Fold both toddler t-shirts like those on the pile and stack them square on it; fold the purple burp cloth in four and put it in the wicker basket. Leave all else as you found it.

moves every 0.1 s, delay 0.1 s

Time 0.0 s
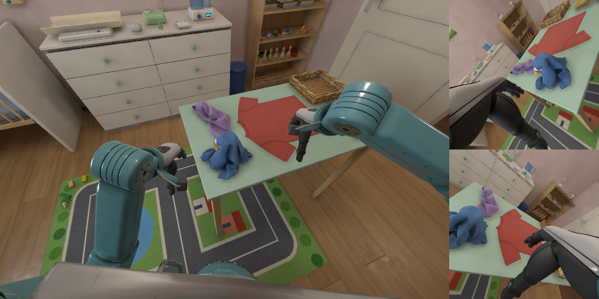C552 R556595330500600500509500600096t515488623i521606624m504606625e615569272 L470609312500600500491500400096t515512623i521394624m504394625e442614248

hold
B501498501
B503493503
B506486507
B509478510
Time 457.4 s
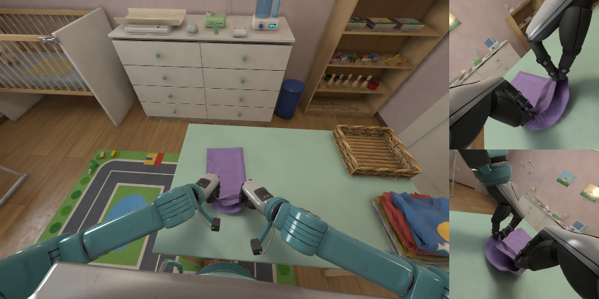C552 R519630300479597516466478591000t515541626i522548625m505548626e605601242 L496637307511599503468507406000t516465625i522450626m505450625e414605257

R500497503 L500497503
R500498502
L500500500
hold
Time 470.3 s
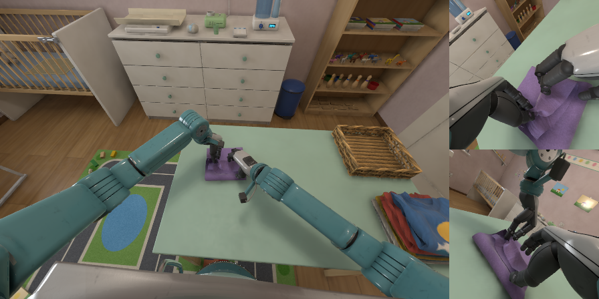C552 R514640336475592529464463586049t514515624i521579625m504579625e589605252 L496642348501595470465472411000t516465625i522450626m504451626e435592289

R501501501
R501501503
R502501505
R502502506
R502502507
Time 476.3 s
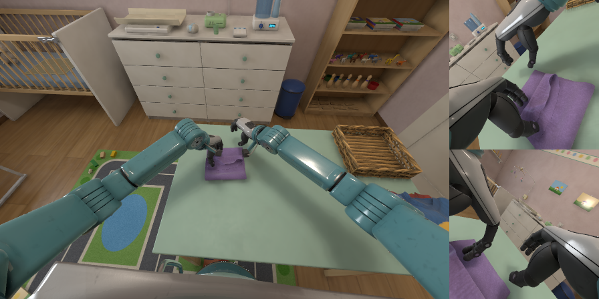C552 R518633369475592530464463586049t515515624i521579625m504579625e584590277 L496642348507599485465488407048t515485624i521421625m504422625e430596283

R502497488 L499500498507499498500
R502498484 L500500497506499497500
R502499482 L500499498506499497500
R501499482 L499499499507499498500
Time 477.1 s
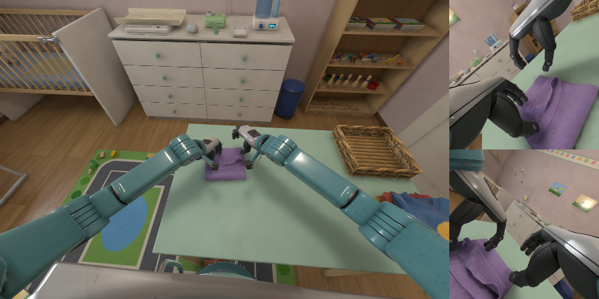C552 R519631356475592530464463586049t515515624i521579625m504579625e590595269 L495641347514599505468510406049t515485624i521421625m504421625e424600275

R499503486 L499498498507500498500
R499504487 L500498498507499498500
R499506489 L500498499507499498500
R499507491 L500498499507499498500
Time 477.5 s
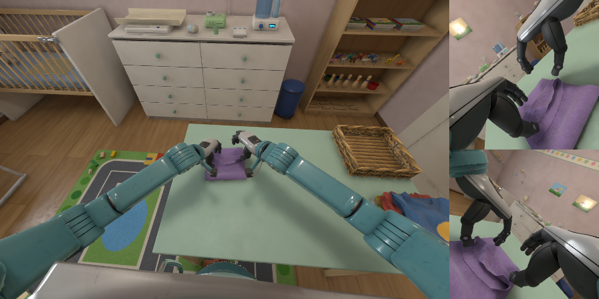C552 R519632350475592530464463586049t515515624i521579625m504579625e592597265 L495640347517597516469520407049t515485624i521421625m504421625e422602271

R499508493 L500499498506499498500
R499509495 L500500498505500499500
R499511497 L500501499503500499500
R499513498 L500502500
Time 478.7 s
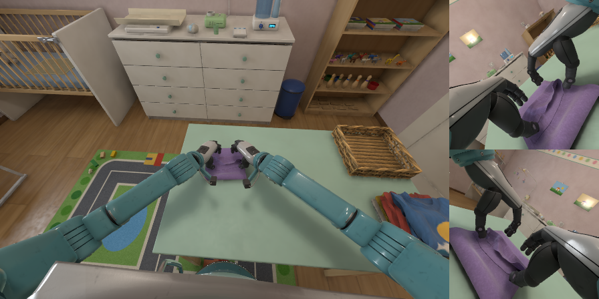C552 R518641347475592529464463586049t515515624i521579625m504579625e590601261 L495641346520595526471531409049t515485624i521421625m504421625e422605265

R501502502 L501504500
L501504499
R500501502 L500504499
R500501501
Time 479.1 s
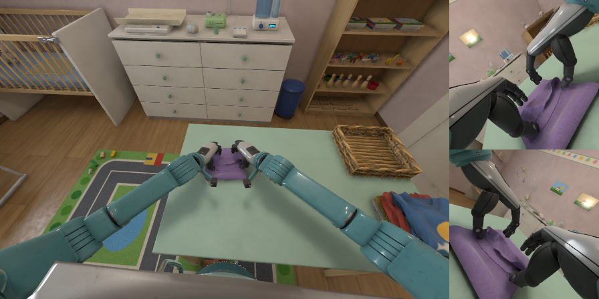C552 R518642347475592529464463586049t515515624i521579625m504579625e590600261 L495643346520595526471531409049t515485624i521421625m504421625e422605265

hold
hold
R500500501 L500500501
R500500503 L500500503
R500500505 L500501504
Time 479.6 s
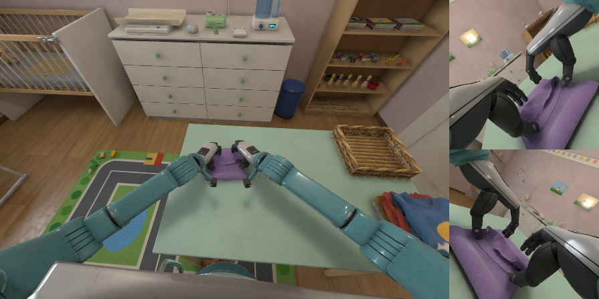C552 R518642348475592529464463586049t515515624i521579625m504579625e590600261 L495643346520595526471531409049t515485624i521421625m504421625e422605265

R500500506 L500501505
R500500507 L500500506
R500501508 L500500507
R501501509 L500500508
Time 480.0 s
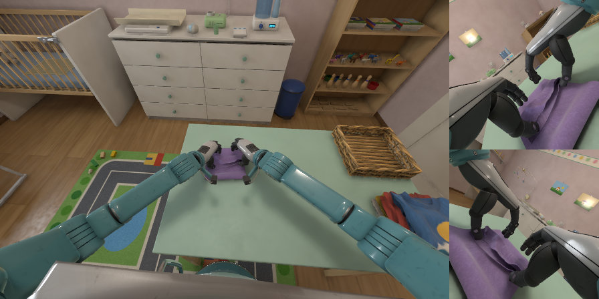C552 R518642351475592529464463586049t515515624i521579625m504579625e589600263 L495643349520595525471530409049t515485624i521421625m504421625e423605266

R501500509 L500500508
R500500508 L500500508
R499500508 L500501508
R500500508 L500500509
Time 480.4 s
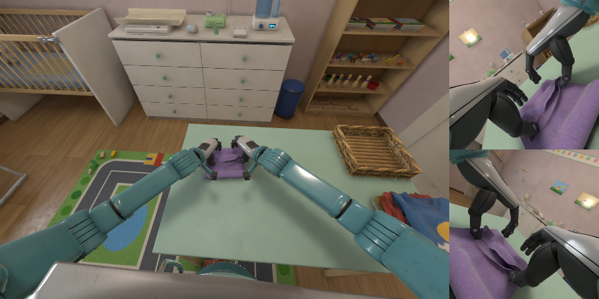C552 R518642354475592529464463586049t515515624i521579625m504579625e588598266 L495643352520595525471530409049t515485624i521421625m504421625e424604269

R500500508 L500500509
R500500508 L500500509
R500500507 L500500508
R500500506 L500500508
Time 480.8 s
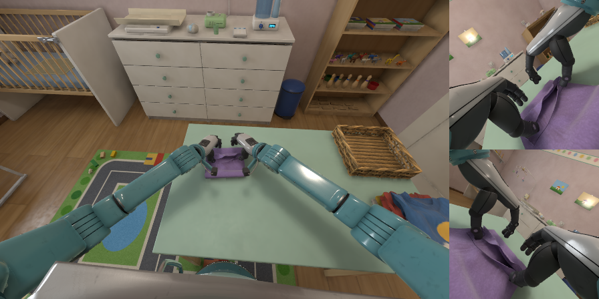C552 R518642358475592529464463586049t515515624i521579625m504579625e586597268 L495643356520595525471530409049t515485624i521421625m504421625e425603271

R500500506 L500500507
R500500505 L500501506t499499500
R499500503 L500500504
L500500502
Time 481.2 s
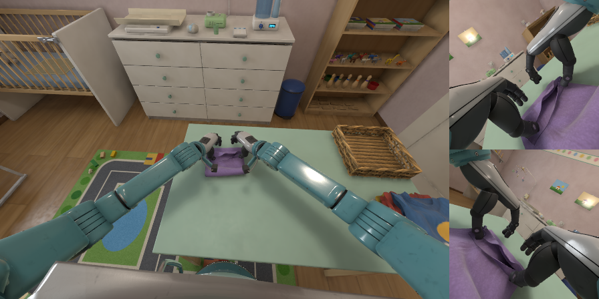C552 R518642360475592529464463586049t515515624i521579625m504579625e585596270 L495643358520595525471530409049t515485624i521421625m504421625e426602273

hold
hold
R501500500499500499500t500504500i500497500m500498500
R501501499497499499500t500506500i500495500m500495500
R501501499496499499500
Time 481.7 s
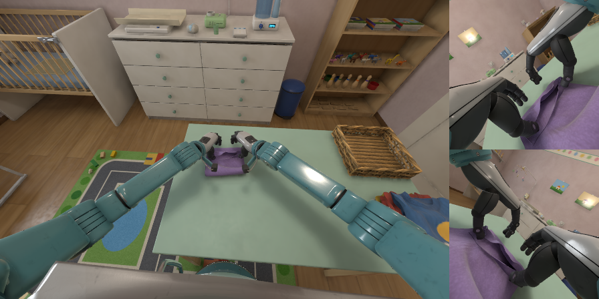C552 R518642360475593529464464586048t515515624i521579625m504579625e585596271 L495643359520595526471530409048t515485624i521421625m504421625e426602273

R501501499496499498500t500505500i500495500m500495500
R500501499497499498500t500504500i500496500m500495500
R500502498497498499500t500504500i500496500
R501501499496498499500t500504500i500496500m500495500 Lt500501500
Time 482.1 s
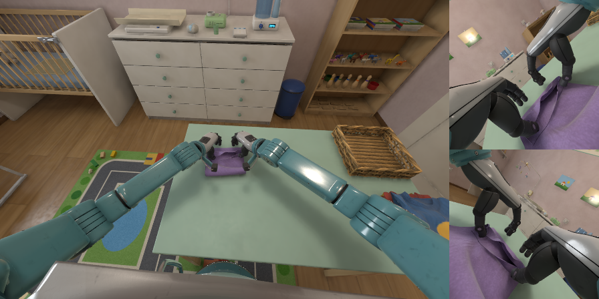C552 R518643359477594524462469587036t515522624i521572625m504573625e586593273 L495643359520595526471530409048t515485624i521421625m504421625e426602273

R501501499496499499500t500504500i500496500m500496500
R501502499496499498500t500504500i500496500m500495500
R501501499496499498500t500505500i500496500m500495500
R500501499496499499500t500505500i500496500m500495500e502492507
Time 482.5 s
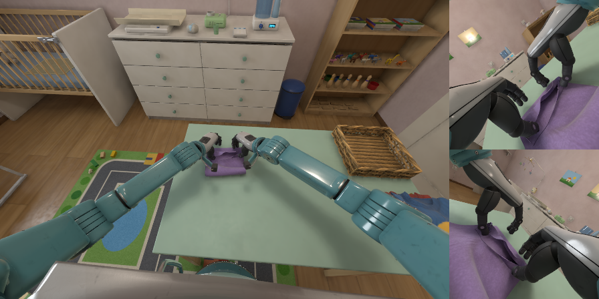C552 R519643359479596518459475588026t515526625i521568625m504567625e587591275 L495643359520595525471530409049t515485624i521421625m504421625e426602273

R500501499496499499500t500505500i500496500m500495500 Lt501500500
R501501499496499499500t500505500i500496500m500495500
R501501499497499499500t500505500i500495500m500495500
R500501499497499498500t500505500i500495500m500495500
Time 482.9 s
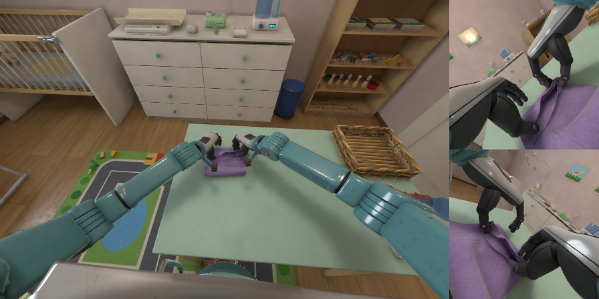C552 R519644358480597512457481588015t515532625i521563625m504561625e587588278 L495643359520595525471530409049t515485624i521421625m504421625e426602273

R500502499496498498500t500505500i500495500m500495500
R500501499496498499500t499505500i500495500m500495500
R501501499496499499500t499505500i500495500m500495500
R501502498496499499500t499506500i500495500m500494500
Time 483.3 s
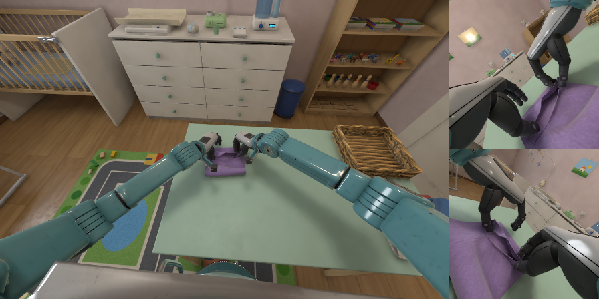C552 R519644357482598506455486588005t516536625i521557625m504556626e586586280 L495643359520595526471531409049t515485624i521421625m504421625e426602273

R500502499497499499500t500508500i500495500m500494500
R500501499498499499500t499508499i500494499m500493499 Lt499500500
Rt499504498i500493498
Rt500513496i499492497m501493497
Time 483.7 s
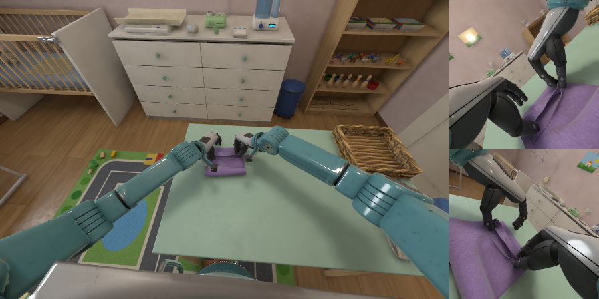C552 R519645356483599502454491588000t516539627i522554626m504552627e586585281 L495643359520595526471531409049t515485624i521421625m504421625e426602273

R500501500t501524492i498486495m501490495
Rt502534487i497481492m501488493
Rt502535486i497479491m501487493
hold
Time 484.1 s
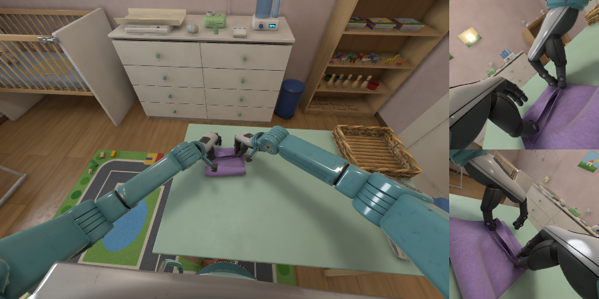C552 R519645356483599501454491588000t515540626i522551626m503551627e586585281 L495643359520595526471531409049t515485624i521421625m504421625e426602273

Rt504533486i497482491
hold
L500499500
R501500500 L500497500
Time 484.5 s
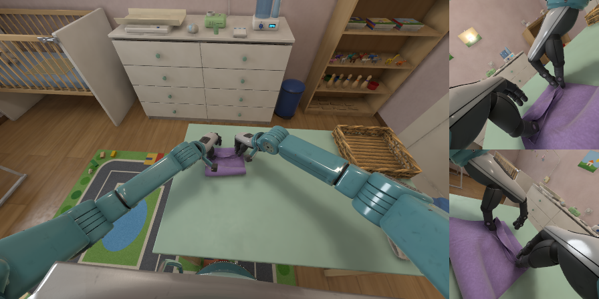C552 R519645356483599501454491588000t514542626i521549625m502551627e586585281 L495643359520595526471531409048t515485624i521421625m504421625e426602273

R501499500499499501500 L500494500
R501497500499498502500 L501491500e496496504
R501496500499497502500 L501490499
R500495500499496502500 L501492497500499500500
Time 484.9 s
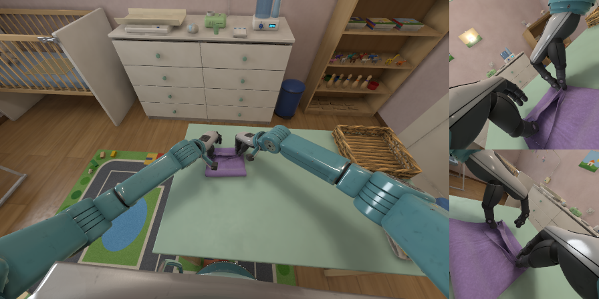C552 R520644356482598500452491587000t514542626i521549625m502551627e586584281 L496640359520595526471531409048t515485624i521421625m504421625e426601274

R500495501499496502500 L502494496500498500500
R501495500499497501500 L502497494500496500500
R501495499499497501500 L503499492500495500500
R500494499499497502500 L503499491500495500500
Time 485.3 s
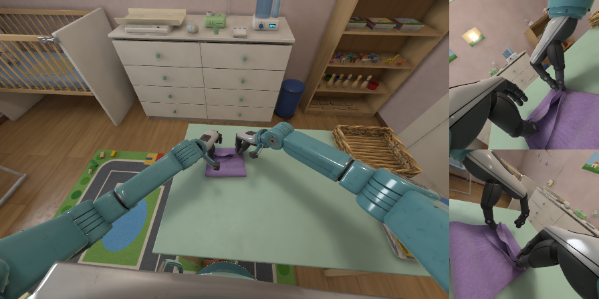C552 R520642356480598497448492585000t514542626i521549625m502551627e587583282 L496638356519595526475531408048t515485624i521421625m504421625e426602273

R501494499499497502500 L503499491500495500500
R501494499499497501500 L503500491500495500500
R500494499499497501500 L504501492500495500500
R499493499499497502500 L504503493500495501500
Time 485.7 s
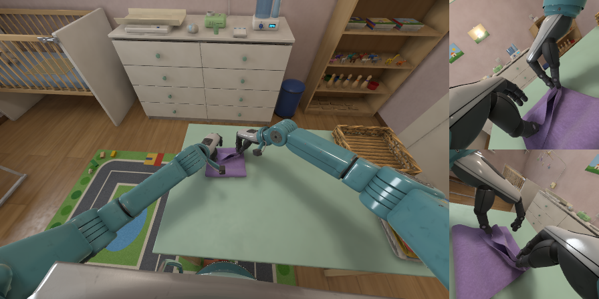C552 R520640355478597495444492582000t514542626i521549625m502551627e588582283 L497638353517595528482531406048t515485624i521421625m504421625e429605269

R500494498499497502500 L504505495500496501500
R500496498499498502500 L503505496500497500500
R500497499499499501500 L502503498
hold
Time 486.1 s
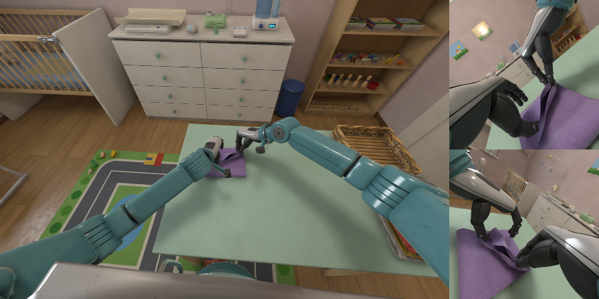C552 R520637355475597493441491581000t514542626i521549625m502551627e589581283 L499640351515595529487531406048t515485624i521421625m504421625e432607267

hold
hold
hold
hold
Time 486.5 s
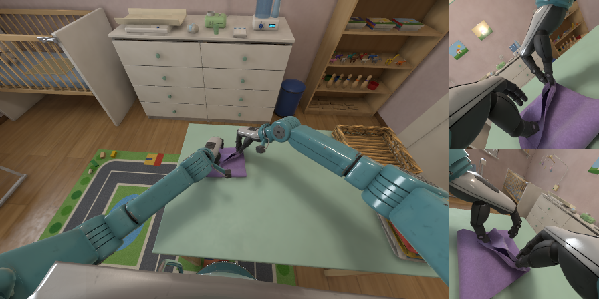C552 R520637355476597492441491581000t514542626i521549625m502551627e589581283 L499640351515595529487531406048t515485624i521421625m504421625e432607266

hold
L500499498501499500500
L500497496502498500500
L501496494502497499500
L503495493503496499500
L504495492505496500500
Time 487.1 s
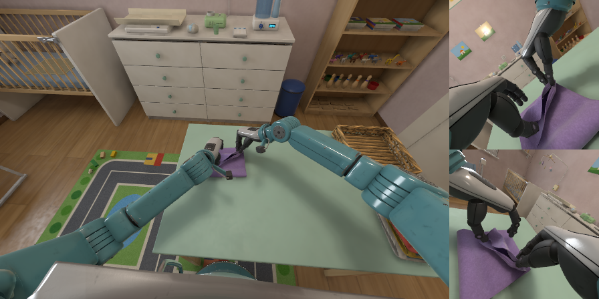C552 R520637355476597492441491581000t514542626i521549625m502551627e589581283 L499639349515594531490533406048t515485624i521421625m504421625e433608265

L504496491506495500500
L506498492505494499500
L508501493505494499500
L509503494505494500500
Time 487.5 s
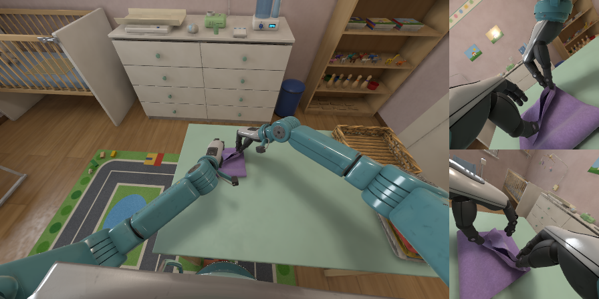C552 R520637355476597492441491581000t514542626i521549625m502551627e589581283 L501637346513591539497540408048t515485624i521421625m504421625e437611259

L510503495505494500500
L509505497503496500500
L506506500502497500500
L504507505
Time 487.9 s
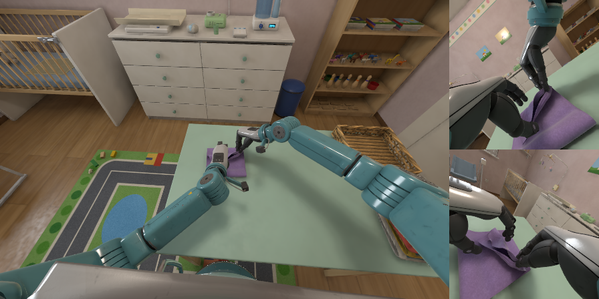C552 R520637355476597492441491581000t514542626i521549625m502551627e589581283 L505638344510588546505545411048t515485624i521421625m504421625e443612255

L502506507500500500500
L500504510500501500500
L498502511499502500500e496497511
L497500511499502500500
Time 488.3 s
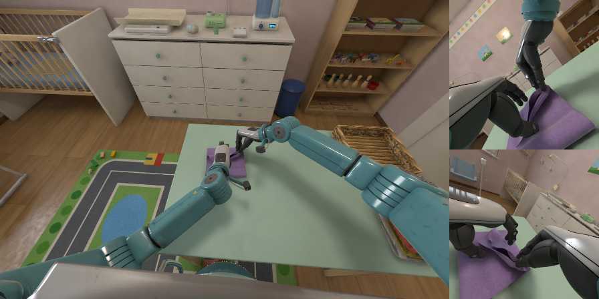C552 R520637355476597492441491581000t514542626i521549625m502551627e589581283 L506641347509588546505546411048t515485624i521421625m504421625e445612257

L496500511499502500500
L495501510498504500500
L494501509498505500500
L492501508497506501500
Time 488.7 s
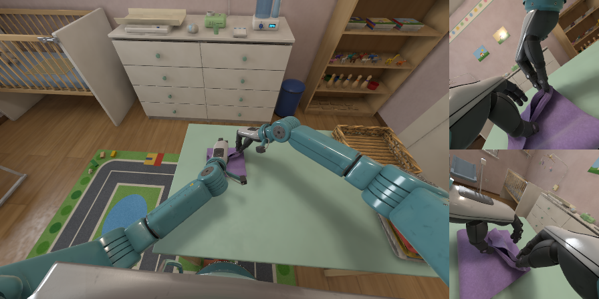C552 R520637355476597493441491581000t514542626i521549625m502551627e589581283 L504641352511589544502544410048t515485624i521421625m504421625e443610261

L491500508497507500500
L490500507496508500500
L491501506496509501500
L492501505496508501500
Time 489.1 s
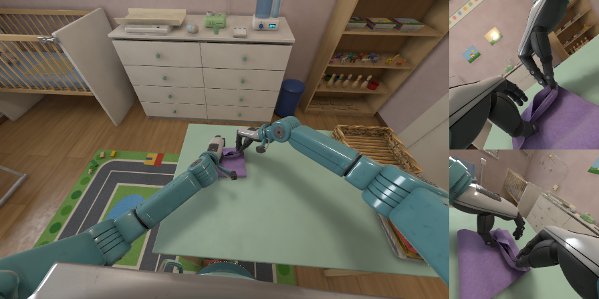C552 R520637355476597493441491581000t514542626i521549625m502551627e589581283 L501641355515591539492540409048t515485624i521421625m504421625e436608265

L492501504496507500500
L494500503496506500500
L496500502498504500500
L497501501499502501500
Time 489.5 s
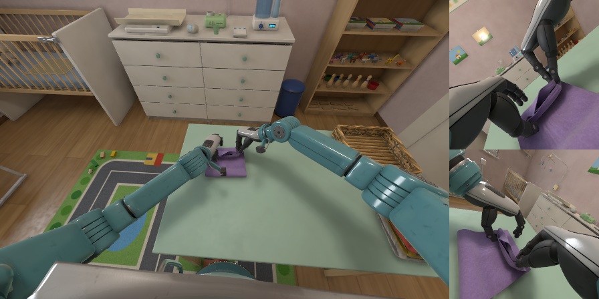C552 R520637355476597492441491581000t514542626i521549625m502551627e589581283 L498642356518593532482535408048t515485624i521421625m504421625e430605270

hold
L500500500
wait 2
L500500501
L500500502499501500500
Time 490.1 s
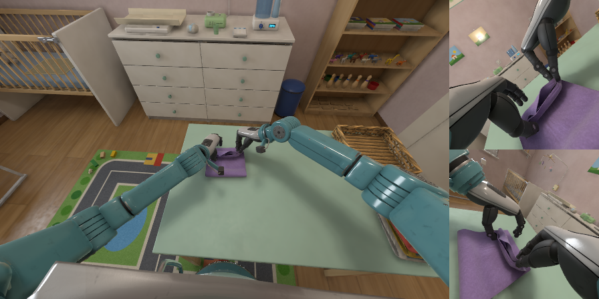C552 R520637355476597492441491581000t514542626i521549625m502551627e589581283 L497642357518594530480534408048t515485624i521421625m504421625e429604271

L499500504
L498500505499501500500
L498500505498501500500
L498500506498501501500
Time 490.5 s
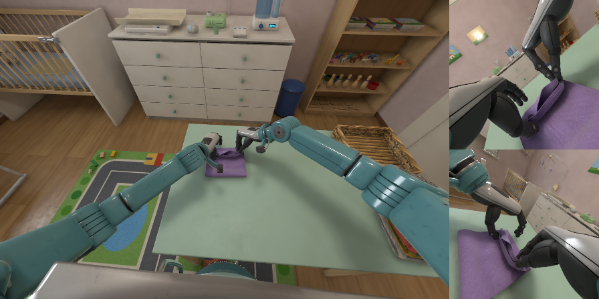C552 R520637355476597492441491581000t514542626i521549625m502551627e589581283 L497642358518594529479532408048t515485624i521421625m504421625e428603272

L499500507498501501500
L499501506498501501500
L500501506498501500500
L500500505498501500500
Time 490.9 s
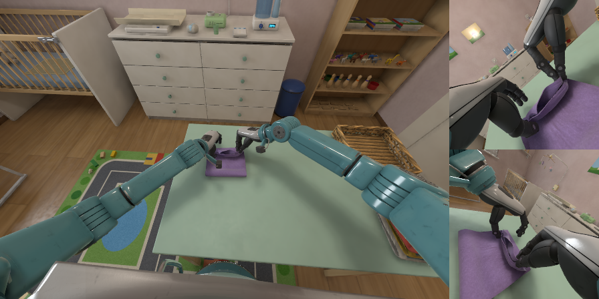C552 R520637355476597492441491581000t514542626i521549625m502551627e589581283 L496642361517595525477529407048t515485624i521421625m504421625e428601275

L500500504
L500500503499501500500
hold
hold
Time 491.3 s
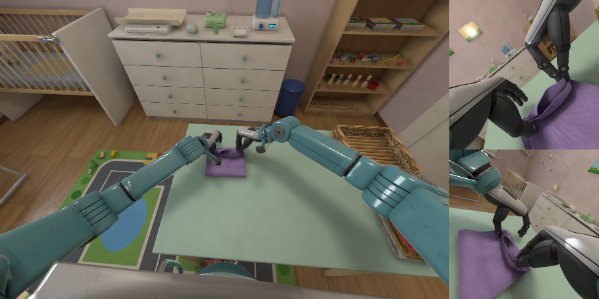C552 R520637355476597492441491581000t514542626i521549625m502551627e589581283 L496642362518596523476527407048t515485624i521421625m504421625e429600278

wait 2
L499500499499500501500t500495500i500505500m500505500
L499501498498500501500
L500501498498500501500i500505500m500505500
L500501499497500501500t500496500i500505500m500505500
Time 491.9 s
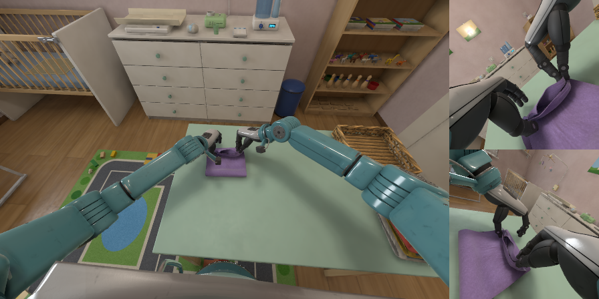C552 R520637355476597492441491581000t514542626i521549625m502551627e589581283 L496642362517596522475526407042t515482624i521425625m504425625e429600278

L500501499497501501500t500496500i500505500m500505500
L500501498497501501500t500496500i500505500m500505500
L499501498497500501500t500496500i500505500m500505500
Lt500496500i500505500m500505500
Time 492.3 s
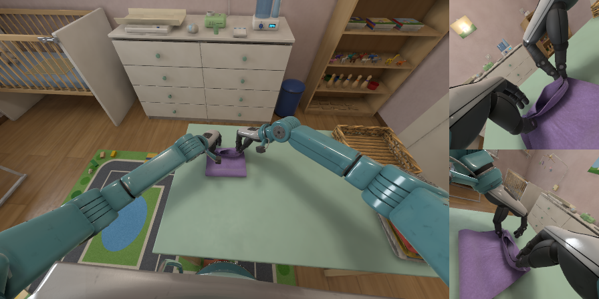C552 R520637355476597492441491581000t514542626i521549625m502551627e589581283 L496643361516597518474521406032t515478624i521431625m504431625e429599279

L499501499498500500500t500496500i500505500m500505500
L499501498497500501500t500495500i500505500m500505500
L499501498497500501500t500495500i500505500m500505500
L500501498497501501500t500495500i500506500m500505500
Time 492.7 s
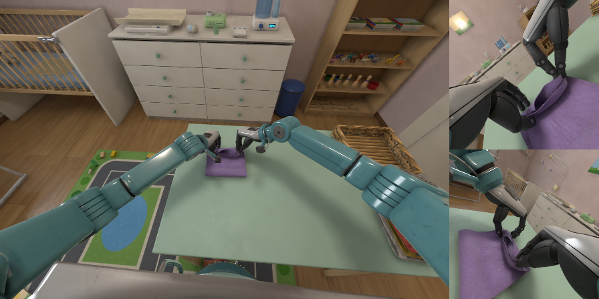C552 R520637355476597492441491581000t514542626i521549625m502551627e589581283 L495643360515598514474517405021t515473624i521437626m504437625e429598280

L500501498497501501500t500495500i500506500m500505500
L499501499497500501500t500495500i500506500m500505500
L499501499t500495500i500506500m500505500
L500501498498500500500t500495500i500506500m500506500
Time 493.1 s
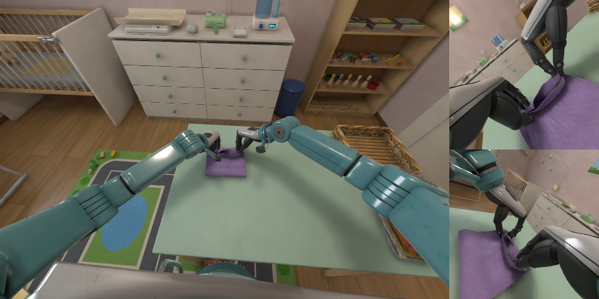C552 R520637355476597492441491581000t514542626i521549625m502551627e589581283 L495644359513599510473513405009t515467625i521443626m504443626e429598281

L500501498497501501500t500495500i500506499m500506500
L499500498497501501500t500495500i500507499m500506500
L500501498497500501500t500493499m500506499
L500501498497500501500t500492498i500505498m500503498
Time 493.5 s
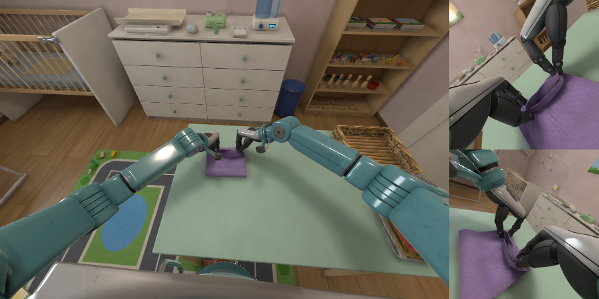C552 R520637355476597492441491581000t514542626i521549625m502551627e589581283 L495644358512599506472509404001t515465625i521449626m504448626e429597282

Lt501481493i499512495m500507496
Lt503471488i498517492m501510494
Lt503468486i497518491m501511494
hold
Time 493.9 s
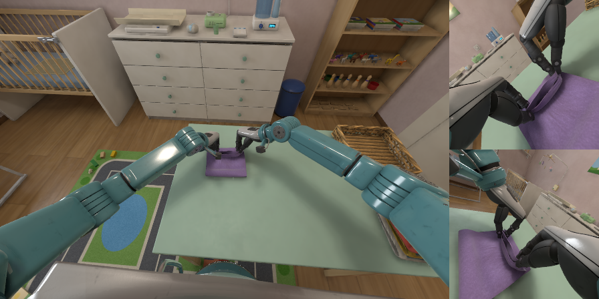C552 R520637355476597492441491581000t514542626i521549625m502551627e589581283 L495644358511599503472506404000t516465625i522451625m504450626e429597282

hold
Lt502470487
hold
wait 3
R500499500 L499498500
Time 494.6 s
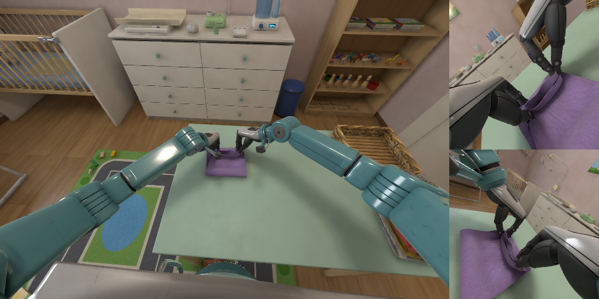C552 R520637355476597492441491581000t514542626i521549625m502551627e589581283 L495644358512599503472506404000t516463625i522450626m503452625e429597282

R500498499500501499500 L499496499
R501496498500502499500 L499493497499500500500
R500494498501503499500 L499491496499501500500e493496503
R500493497501504498500 L498489495499501500500
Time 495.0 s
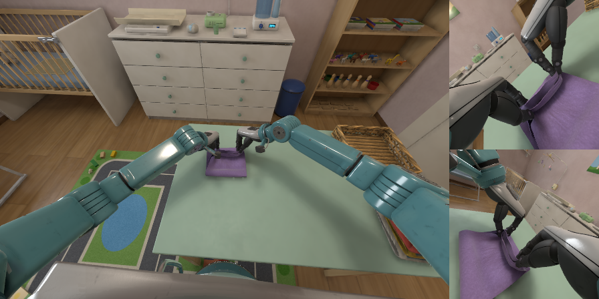C552 R520636354476597493443492582000t514542626i521549625m502551627e590580283 L494642357512599503472506404000t516462625i522449626m503452625e428596282

R500492496500504498500 L498488494
R500492495500504498500 L498487493498501501500
R500492494501504498500 L499488493
R500491494501503498500 L499488493499501500500
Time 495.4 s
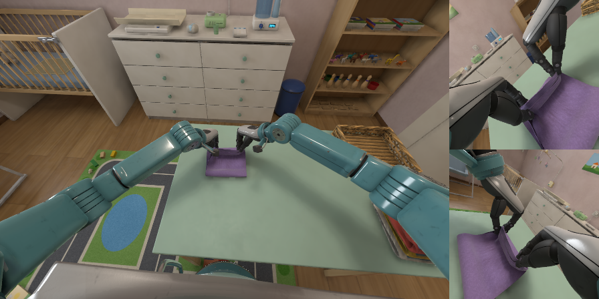C552 R520632352479598495448493585000t514542626i521549625m502551627e592580282 L494637354511599501471504405000t516462625i522449626m503452625e425595283

R500490494500503499500e506496499 L499489492
R500490493500502499500e507496499 L499489492
R500491492500502499500e507498498 L500489491500501499500
R500491492501502499500e506499497 L500489490
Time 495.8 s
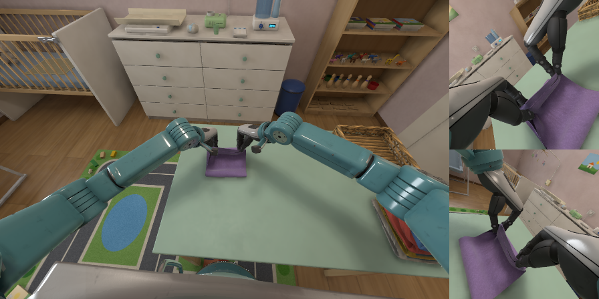C552 R520628350481598497451493587000t514542626i521549625m502551627e595579281 L493632351511599500470504405000t516462625i522449626m503452625e423594283

R500490491501502499500 L498489490500501500500
R500490490500502499500 L499489490500501500500
R500491490500503499500 L499490489500501499500
R500491490 L499491489500501499500
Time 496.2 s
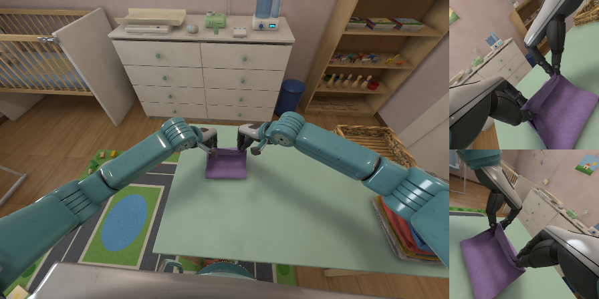C552 R520624346482598499454493589000t514542626i521549625m502551627e598579280 L493627346512599500468504405000t516462625i522449626m503452625e421594282

R500492489500502500500 L498492489
R501493489500502499500 L499492489500501500500
R501494489500502499500 L499493488
R500494489500502499500 L499493488500501500500
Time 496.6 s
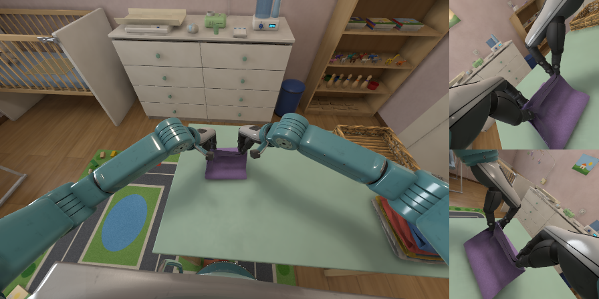C552 R520621341483599500457493590000t514542626i521550625m502551627e600579279 L493623341513599501467505406000t516462625i522449626m503452625e418594280

R500494488500502500500 L499494488
R500494488500502500500 L500494487501501499500
R501495488500502499500 L500494487
R500495487500502499500 L500495486500501500500
